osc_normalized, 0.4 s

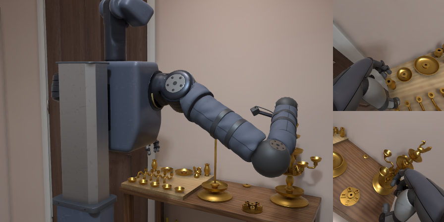R 394 -462 219, 1 10 -100, 100 4 1, 27, tips 16 18 106, 16 77 107, 6 43 74, -10 40 66, -21 39 60. L 596 168 132, 0 -28 -96, -100 -1 1, 58, tips 15 -9 124, 24 -82 126, 6 -82 125, -10 -40 66, -22 -39 60. Base. Camera -876 -654 529, 89 45 -12, 45 -89 0

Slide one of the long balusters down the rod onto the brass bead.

[-0.072, -0.307, 0.138, -0.132, -0.002, -0.055, 0.43, 0.000, 0.000, 0.000, 0.000, 0.000, 0.000, 0.000, 0.000, 0.000, 0.000, 0.000, 0.000, 0.000, 0.000, 0.000, 0.163, 0.065, -0.136, -0.080, -0.007, 0.179, 0.02, 0.000, -0.033, 0.000, 0.000, 0.018, 0.000, 0.000, 0.017, 0.000, 0.000, 0.000, 0.000, 0.000, 0.000, 0.000, 0.000, 0.000, 0.000]
